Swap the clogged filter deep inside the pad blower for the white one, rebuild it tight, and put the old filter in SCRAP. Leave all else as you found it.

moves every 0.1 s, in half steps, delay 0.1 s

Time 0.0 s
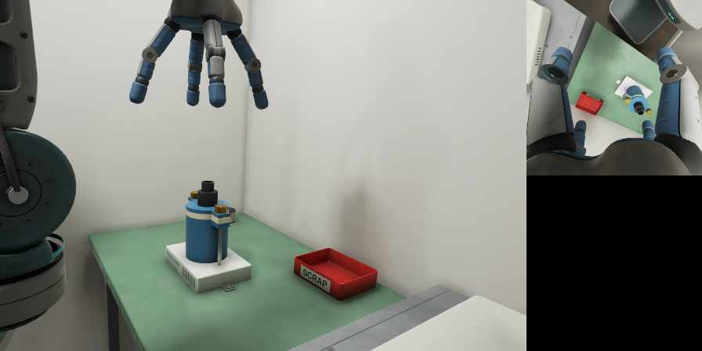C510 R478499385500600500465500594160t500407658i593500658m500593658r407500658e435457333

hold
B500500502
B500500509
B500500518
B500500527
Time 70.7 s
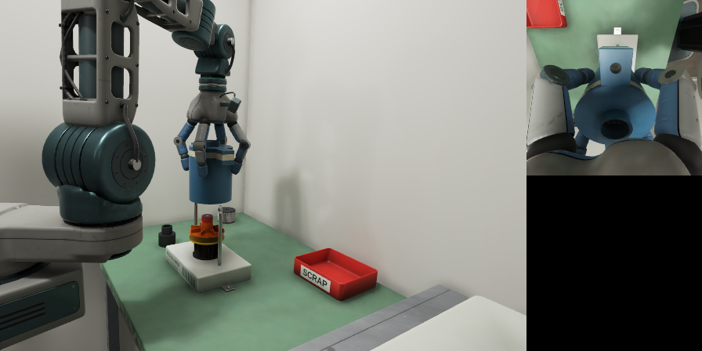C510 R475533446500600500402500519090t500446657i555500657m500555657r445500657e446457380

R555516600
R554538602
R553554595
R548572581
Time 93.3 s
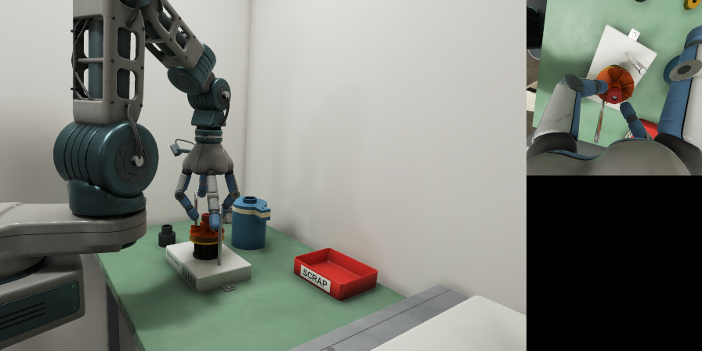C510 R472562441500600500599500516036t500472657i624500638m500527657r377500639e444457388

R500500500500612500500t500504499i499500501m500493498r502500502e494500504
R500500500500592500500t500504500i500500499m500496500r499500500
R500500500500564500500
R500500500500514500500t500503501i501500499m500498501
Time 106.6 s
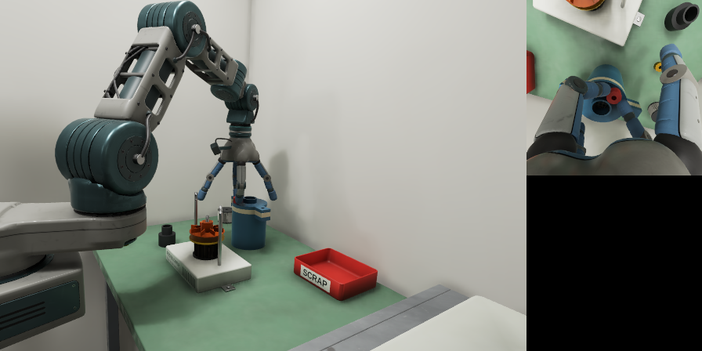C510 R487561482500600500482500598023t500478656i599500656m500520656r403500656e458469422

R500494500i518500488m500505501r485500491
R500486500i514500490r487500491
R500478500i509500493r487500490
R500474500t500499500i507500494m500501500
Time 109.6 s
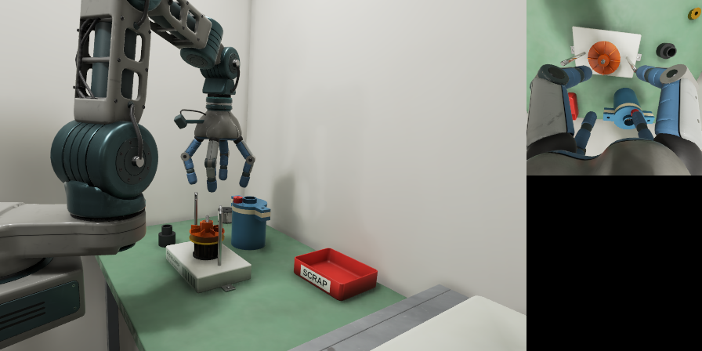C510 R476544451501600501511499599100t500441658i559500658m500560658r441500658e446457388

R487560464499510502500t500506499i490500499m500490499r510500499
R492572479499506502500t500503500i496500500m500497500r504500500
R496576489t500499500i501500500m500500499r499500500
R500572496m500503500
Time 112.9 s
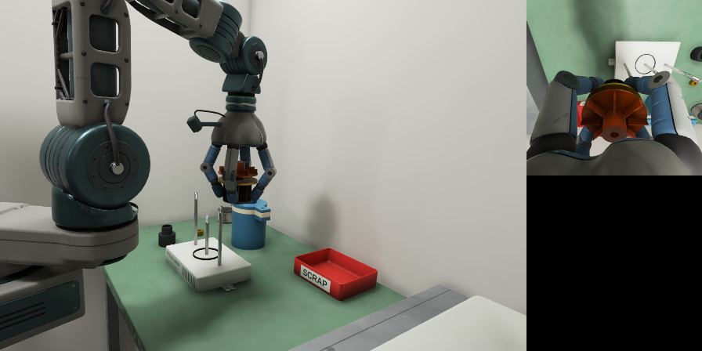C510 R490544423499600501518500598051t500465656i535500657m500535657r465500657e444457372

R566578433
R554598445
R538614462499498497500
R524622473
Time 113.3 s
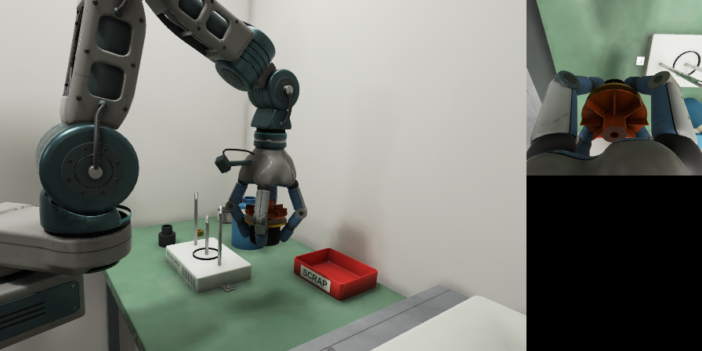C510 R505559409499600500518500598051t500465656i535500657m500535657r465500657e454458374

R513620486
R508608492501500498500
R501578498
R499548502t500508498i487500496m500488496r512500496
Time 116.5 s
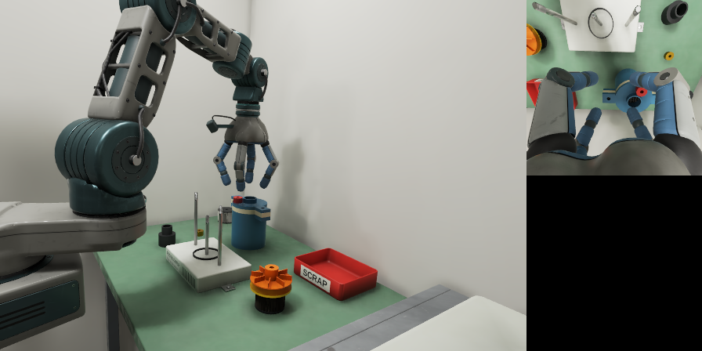C510 R491547469500600499517501599074t500453658i546500657m500546658r454500657e456462407

R469518624e503540595
R470522622
R470528622
R470536620
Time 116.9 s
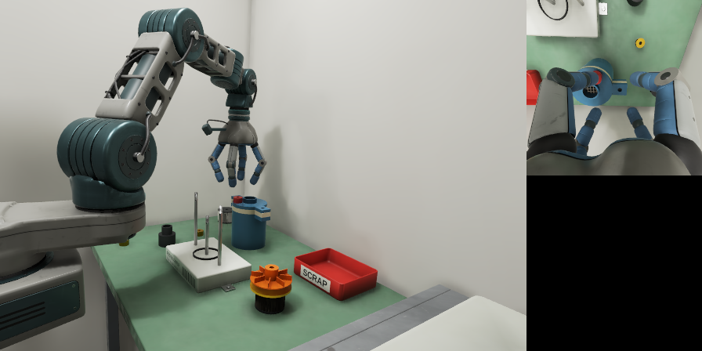C510 R485551492500600499517501599074t500453658i546500657m500546658r453500657e456470428

R472542616
R472554610
R474566602
R480580583
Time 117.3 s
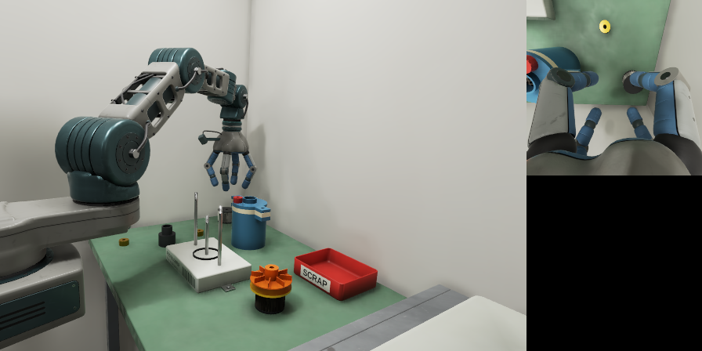C510 R479560517500600499517501599074t500453658i546500657m500546658r453500657e453484450

R487586562
R496570535
R501548513
R504522502
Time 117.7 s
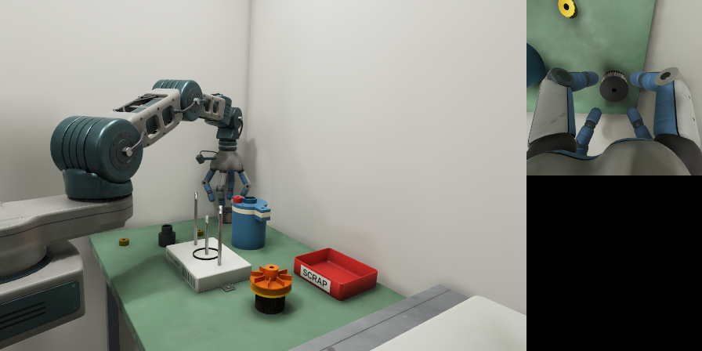C510 R475577531500600499517501599074t500453658i546500657m500546658r453500657e450500464

hold
hold
hold
R502516501
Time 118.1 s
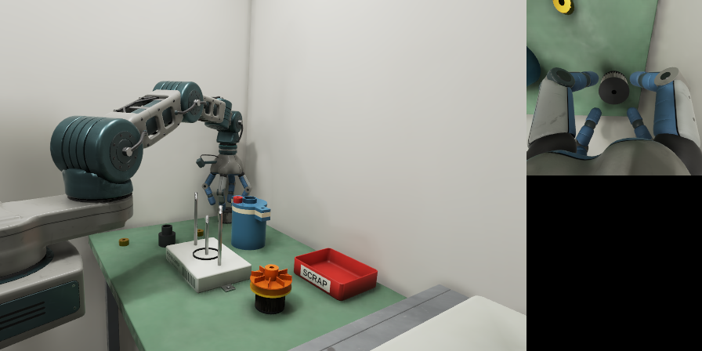C510 R475579530500600500517500599074t500453658i546500657m500546658r453500657e451501464

R502532501
R502540501
R503536499t500507499i495500500m500493499r505500500
R501522498t500513499i488500500m500487499r511500500
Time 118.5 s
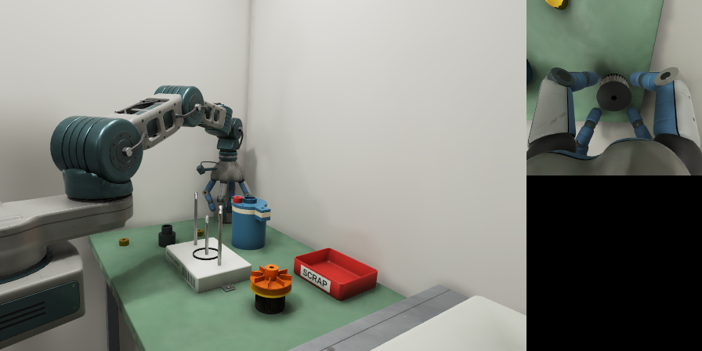C510 R475585531500600500517500599074t500453658i546500657m500546658r453500657e451503465

R500512500t500512500m500488500r511500500
Rt500501500i498500500m500498500r502500500
R500500500t500504499i494500498m500493498r506500498
Rt500509497i488500496m500486495r512500496
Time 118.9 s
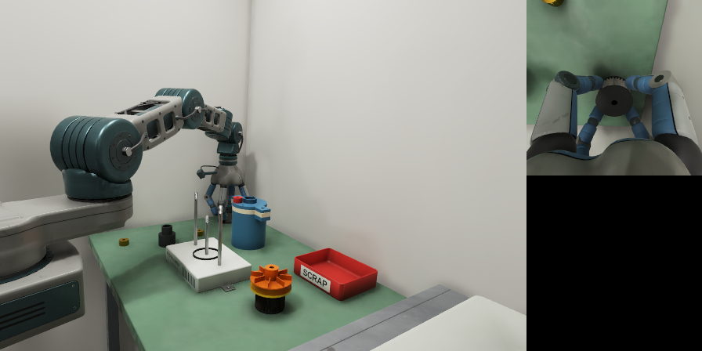C510 R475588531500600500517500599056t500463658i538500657m500537658r462500657e451505465

Rt500512496i483500494m500482493r517500494
R500498500r515500495
R500484500m500484494
R499466497
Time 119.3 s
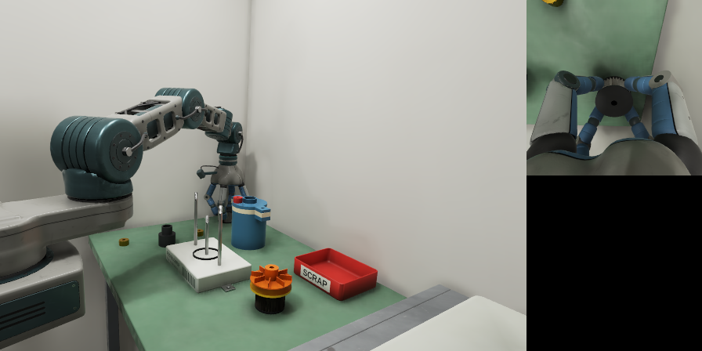C510 R475588531500600500517500599051t500465657i535500656m500535657r465500656e451505465

R498436488
R499410476e503446468
R500398454
R498400434
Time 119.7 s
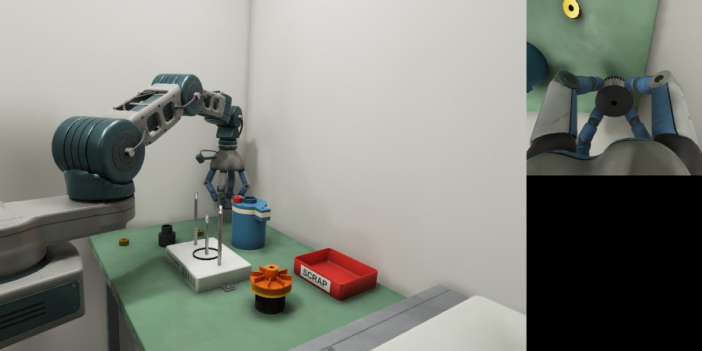C510 R475575528500600500517500599051t500465657i535500656m500535657r465500656e451497461

R495408415499502502500
R494420402
R496434392
R496444387
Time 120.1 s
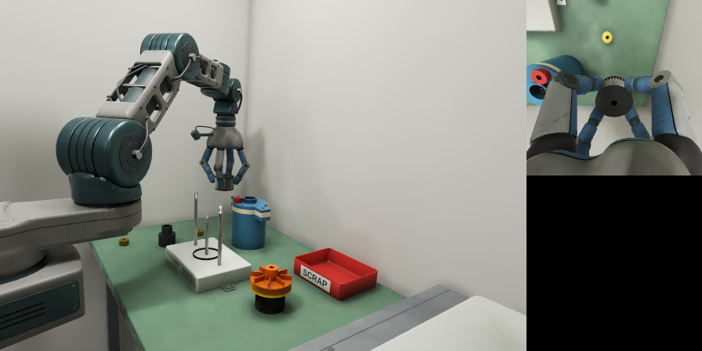C510 R475554509500600501518499598051t500465657i535500656m500535657r465500656e451478444

R494452382
R495456380497502501500
R496462378
R495470376
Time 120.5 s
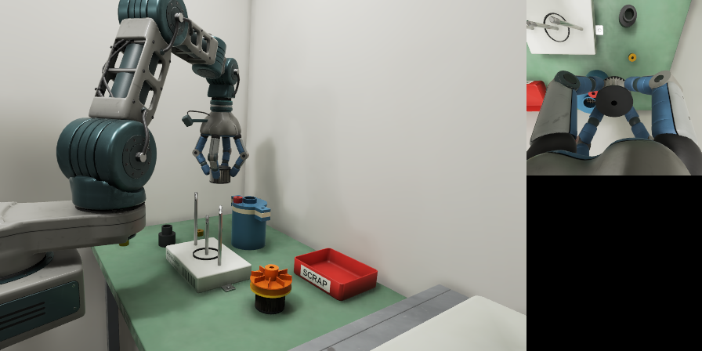C510 R474544485500600501518499598051t500465657i535500656m500535657r465500656e450465421

R495478374
R495484374
R494500378497502501500
R494520387
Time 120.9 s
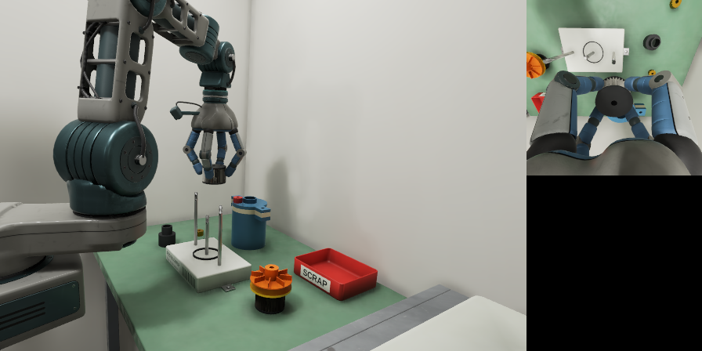C510 R473540462500600501518499598051t500465657i535500656m500535657r465500656e446458396

R497546411
R498564443e505500467
R498560473
R500544489
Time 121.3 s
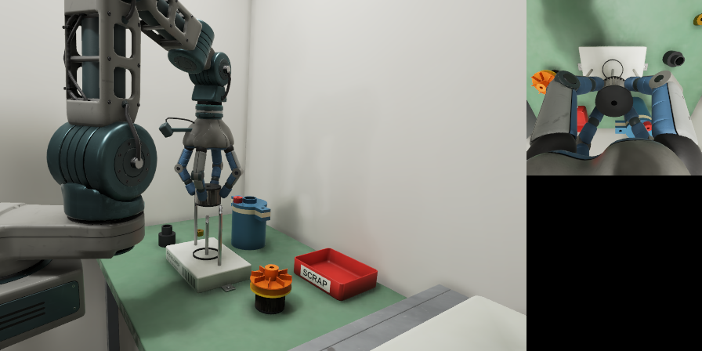C510 R472549443500600500519500598051t500465657i535500656m500535657r465500656e444457382

R498528499
R500520500
R500510500
hold
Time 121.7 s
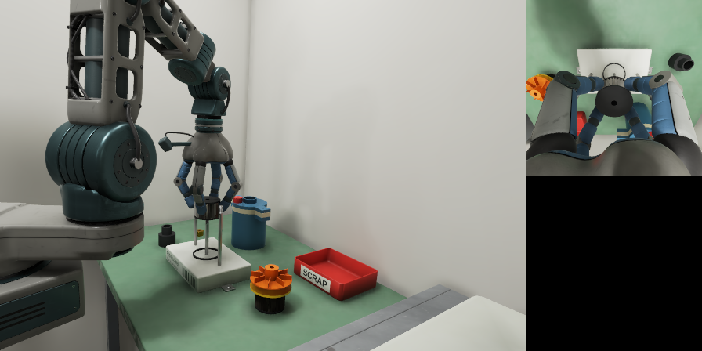C510 R472556441500600500519500598051t500465657i535500656m500535657r465500656e446457384

hold
R500512500
R500526500
R500546500
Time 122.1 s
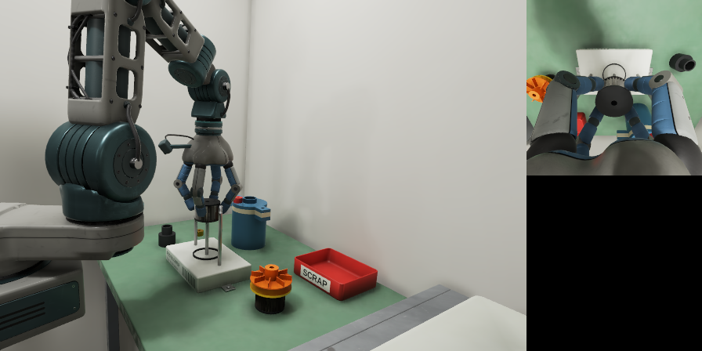C510 R472557441500600500519500598051t500465657i535500656m500535657r465500656e446457384

R500562500
R500570500
R500566500
R500552500
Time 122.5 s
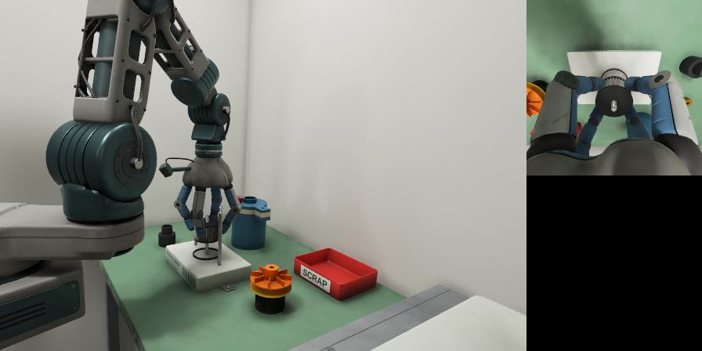C510 R472571442500600499519501598051t500465657i535500656m500535657r465500656e449458391

R500536500
R501522498
R501514498
R500508500
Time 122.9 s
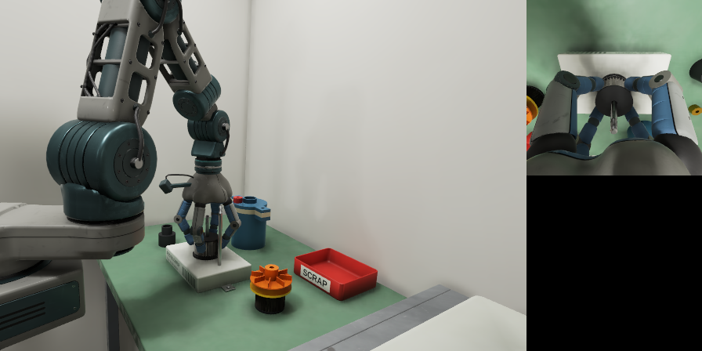C510 R472578441500600500519500598051t500465657i535500656m500535657r465500656e452460397

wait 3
Rt500505499i493500498m500492498r507500498
Rt500499500i499500500m500499500r499500500
Rt500498500i502500500m500502500r498500500
Rt500496500i504500500m500504500r496500500
Rt500491500i509500500m500509500r491500500
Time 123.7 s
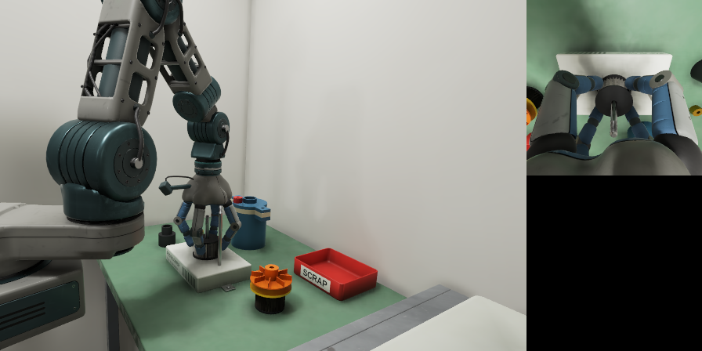C510 R472579442500600500519500598055t500463657i537500657m500537657r462500656e452460398

Rt500491500i509500500m500509500r491500500
Rr494500501
Ri503500501
R500492500t500490501i511500501m500511501r489500501
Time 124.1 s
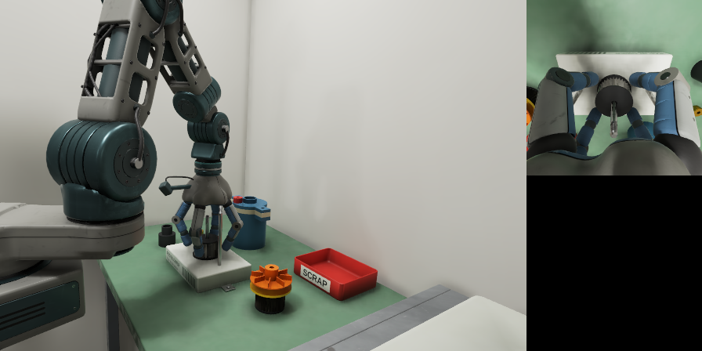C510 R472579441500600500519500598073t500454657i546500657m500546657r454500657e452460398

R500480500t500490500
R500458500t500492500m500509500
R500436500
R500420500
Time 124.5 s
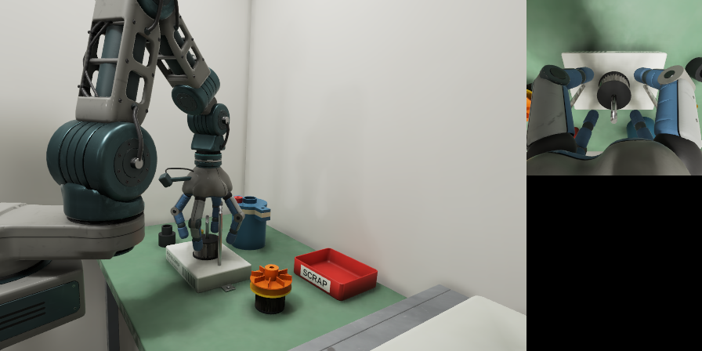C510 R472573442500600500519500598092t500444657i555500658m500555658r445500658e451459394

R500414500
R507410494
R516408483
R535418465
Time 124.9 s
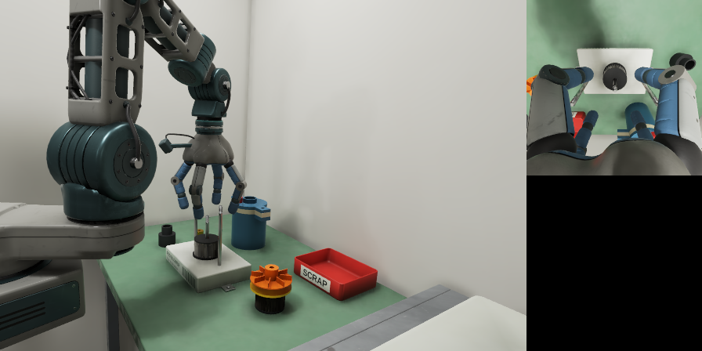C510 R473554441500600500519500598094t500444657i556500658m500556657r444500658e446457384

R554438445
R572464429500498500500
R581486417
R583508414
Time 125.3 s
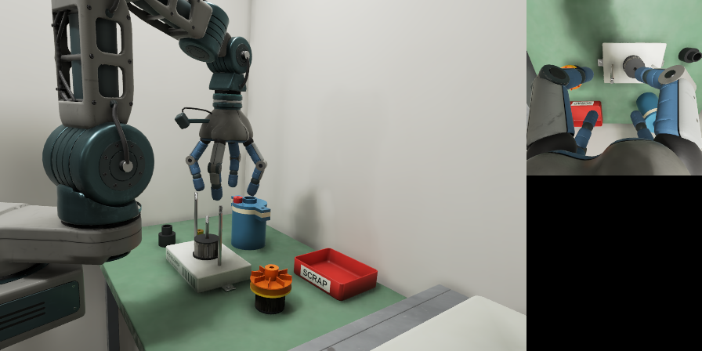C510 R485543429500600501518499598094t500444657i556500658m500557657r444500658e443457374

R579524417498498499500
R574544423
R567564431
R553580447e551510502
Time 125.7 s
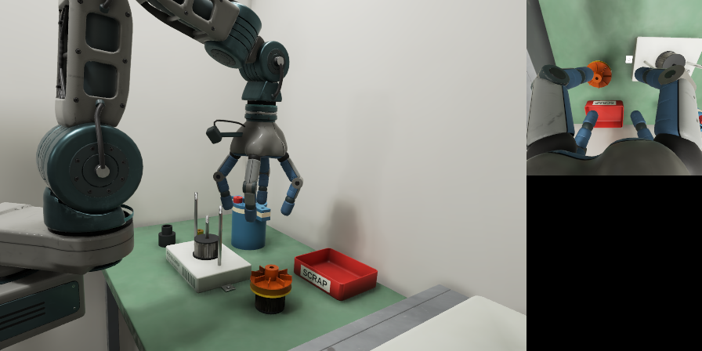C510 R502549412500600500517500599094t500444657i556500658m500557657r444500658e448457371

R535590465
R517580481
R505558493
R500532500
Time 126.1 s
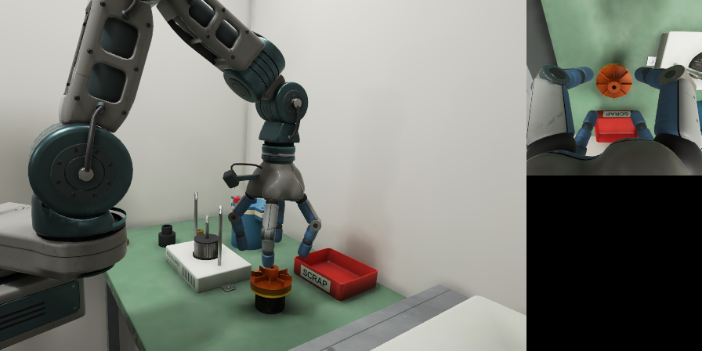C510 R508565405500600500517500599094t500444657i556500658m500557657r444500658e458460373

hold
R499502502
hold
hold
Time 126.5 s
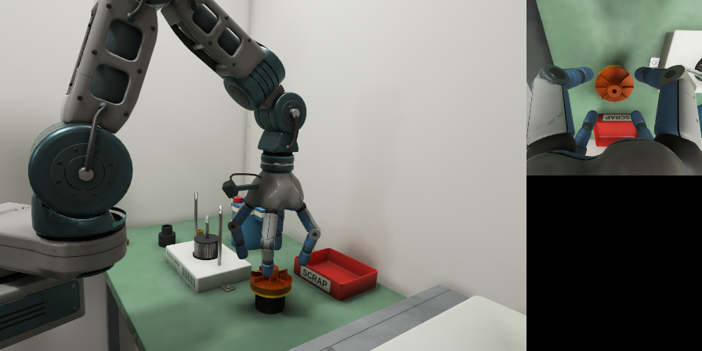C510 R509569405500600500517500598094t500444657i556500658m500557657r444500658e460460374

R500512500
R500528500
R500552500
R500564500
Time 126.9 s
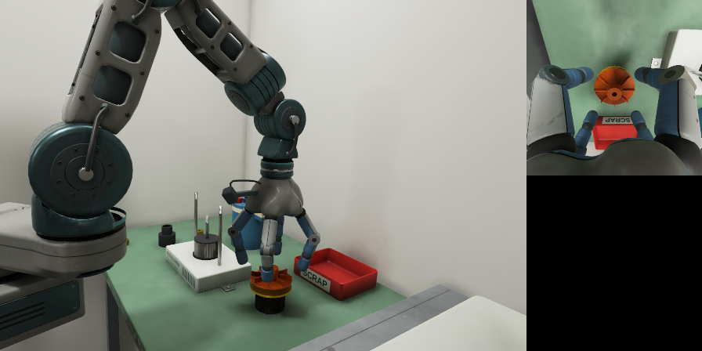C510 R509573405500600500517500598094t500444657i556500658m500557657r444500658e461461375

R500554500
R500534500t500506500i494500500m500494500r506500500
R500518500t500512500i488500500m500488500r512500500
R500510500t500512500i488500500m500488500r512500500
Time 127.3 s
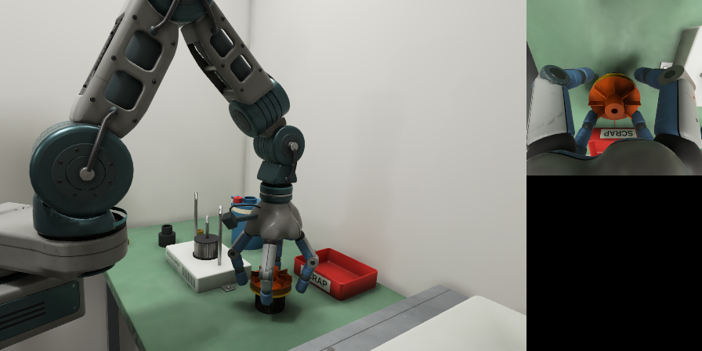C510 R509583405500600500517500598089t500446657i554500658m500554657r446500658e467464379

Rt500512500i488500500m500488500r512500500
Rt500501499i497500499m500498499r502500499
Rt500503499i492500498m500493498r507500498
Rt500506498i487500497m500488497r512500497
R499498502t500507498i487500497
R500486500
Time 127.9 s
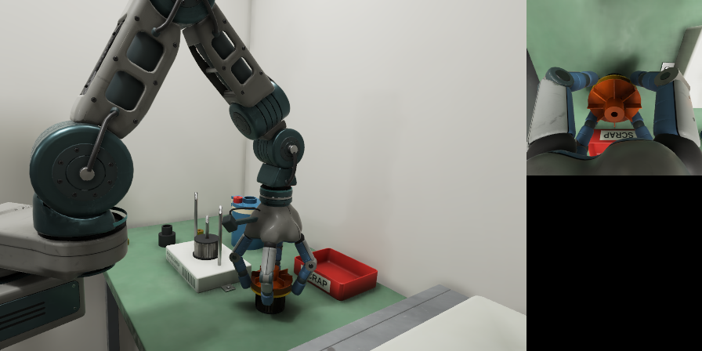C510 R509584405500600500517500598076t500453657i547500658m500548657r453500657e468464380

R500468500
R497436501m500488498
R493408506r512500497
R487392514
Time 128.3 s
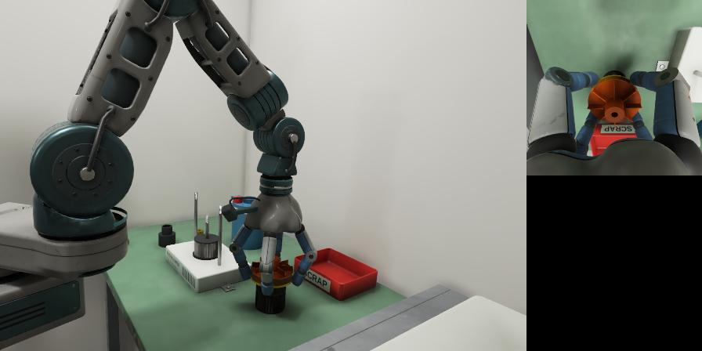C510 R509579405500600500517500598075t500454657i547500658m500548657r453500657e464462377

R480386522
R468390534
R454398548
R437422565
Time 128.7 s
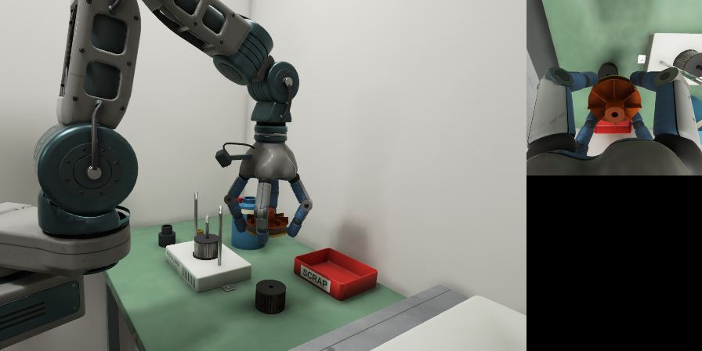C510 R504554409501600500517500598075t500454657i547500658m500548657r453500657e451458371

R426446577
R420474585499502502500e486500512
R416496588
R419522583501502503500
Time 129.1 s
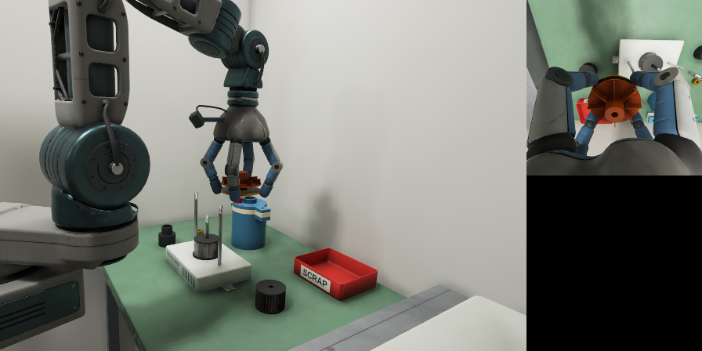C510 R489541424501600500518500598075t500454657i547500658m500548657r453500657e444457372

R426544575
R446566555
R466578533
R485566515
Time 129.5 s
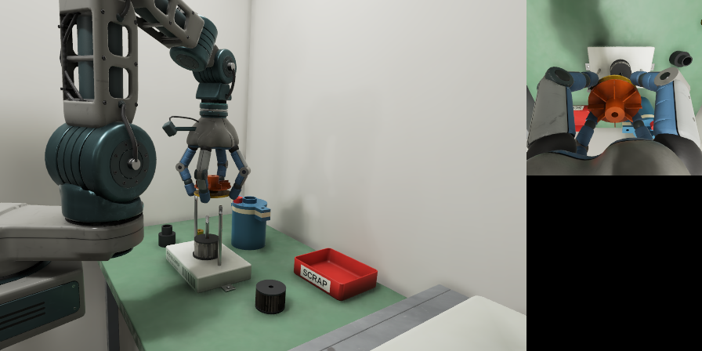C510 R474550439500600499519500598075t500454657i547500658m500548657r453500657e444457380

R496546505
R500528500
R501518498
R500510500
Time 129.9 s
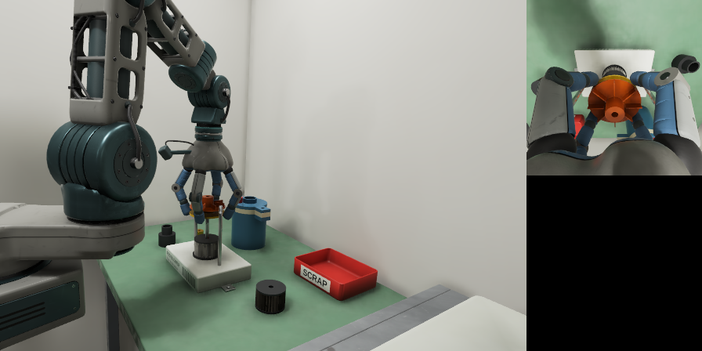C510 R472560441500600500519500598075t500454657i547500658m500548657r453500657e447457386

hold
hold
hold
R500508500
R500516500
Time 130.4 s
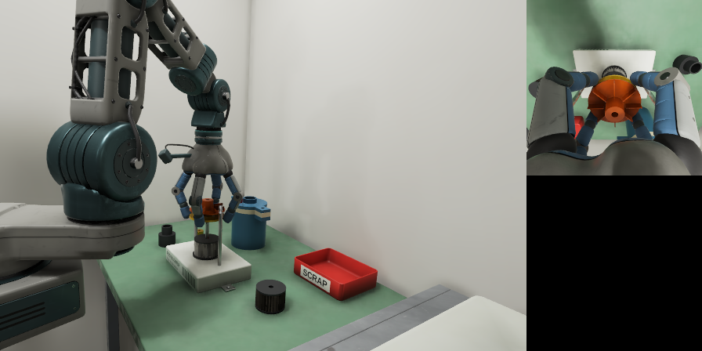C510 R472562441500600500519500598075t500454657i547500658m500548657r453500657e447458386

R500520500
R500518500
hold
hold
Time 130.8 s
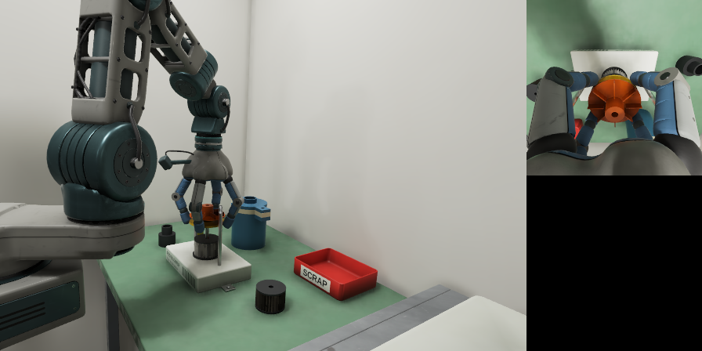C510 R472566441500600500519500598075t500454657i547500658m500548657r453500657e448458389

hold
R501516498
R500534500
R500540500
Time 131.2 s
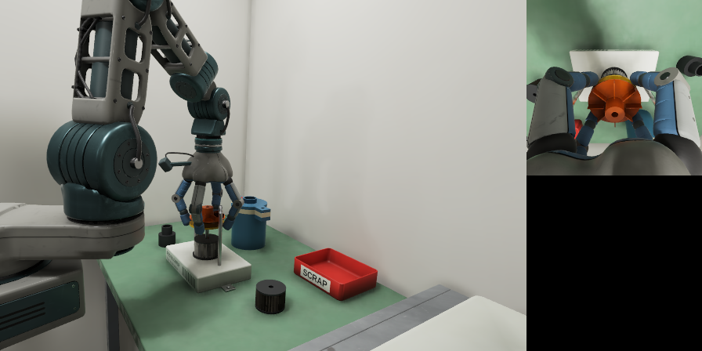C510 R472566441500600500519500598075t500454657i547500658m500548657r453500657e448458390

R500534500t500505499i491500497m500491498r509500498
R500522500t500502500i497500500m500497500r503500500
R500510500t500499500i501500500m500501500r499500500
R500504500t500497500i503500500m500503500r497500500
